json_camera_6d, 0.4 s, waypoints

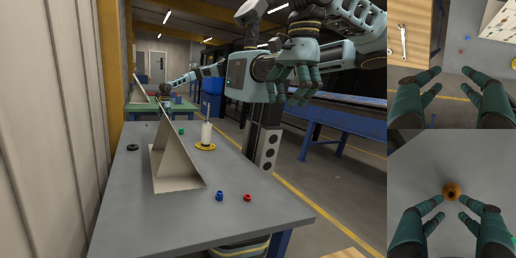R -212 -78 1283, -6 95 31, 98 12 -16, 26, tips 19 -21 131, 19 21 131, -19 21 131, -19 -21 131. L 230 -72 427, -7 95 31, -43 -31 85, 36, tips 19 26 131, 19 -26 131, -19 -26 131, -19 26 131. Base. Camera 401, 6 -95 -31
{"right": {"position": [-0.212, -0.078, 1.283], "rotation": [0.188, -0.293, 0.937, 0.980, 0.117, -0.161], "gripper": 0.026, "thumb": [0.019, -0.021, 0.131], "index": [0.019, 0.021, 0.131], "middle": [-0.019, 0.021, 0.131], "ring": [-0.019, -0.021, 0.131]}, "left": {"position": [0.230, -0.072, 0.427], "rotation": [-0.902, 0.073, -0.425, -0.425, -0.310, 0.850], "gripper": 0.036, "thumb": [0.019, 0.026, 0.131], "index": [0.019, -0.026, 0.131], "middle": [-0.019, -0.026, 0.131], "ring": [-0.019, 0.026, 0.131]}, "base": [0.000, 0.000, 0.000]}

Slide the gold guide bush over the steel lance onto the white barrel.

{"right": {"position": [-0.215, -0.050, 1.292], "rotation": [0.195, -0.294, 0.936, 0.979, 0.123, -0.165], "gripper": 0.026, "thumb": [0.019, -0.022, 0.131], "index": [0.019, 0.021, 0.131], "middle": [-0.019, 0.021, 0.131], "ring": [-0.019, -0.021, 0.131]}, "left": {"position": [0.229, -0.072, 0.427], "rotation": [-0.902, 0.073, -0.425, -0.425, -0.309, 0.850], "gripper": 0.036, "thumb": [0.019, 0.026, 0.131], "index": [0.019, -0.026, 0.131], "middle": [-0.019, -0.027, 0.130], "ring": [-0.019, 0.025, 0.131]}, "base": [0.000, 0.000, 0.000]}
